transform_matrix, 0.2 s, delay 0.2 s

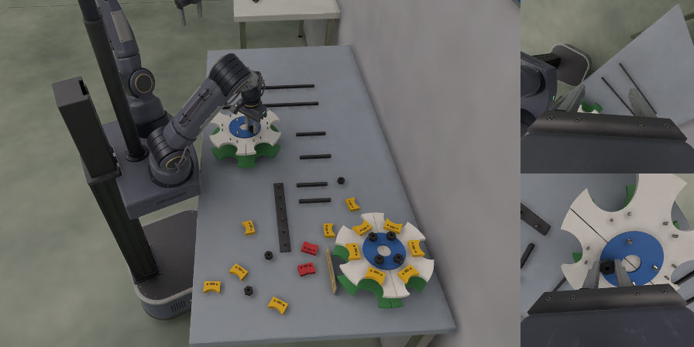R 412 -81 972, 0 1 -100, -42 91 1, 26. L 365 387 1222, 0 0 -100, 92 39 0, 81. Base. Camera -81 -1185 2036, 29 61 -74, 90 -44 -1
right matrix: -0.910 -0.416 0.003 0.412 -0.416 0.910 0.008 -0.081 -0.006 0.006 -1.000 0.972; gripper: 0.026
left matrix: -0.392 0.920 -0.002 0.365 0.920 0.392 0.005 0.387 0.005 0.000 -1.000 1.222; gripper: 0.081
base: 0.000 0.000 0.000

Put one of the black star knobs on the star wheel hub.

right matrix: -0.909 -0.416 0.002 0.412 -0.416 0.909 0.007 -0.080 -0.004 0.005 -1.000 0.971; gripper: 0.014
left matrix: -0.392 0.920 -0.002 0.365 0.920 0.392 0.006 0.387 0.006 0.000 -1.000 1.222
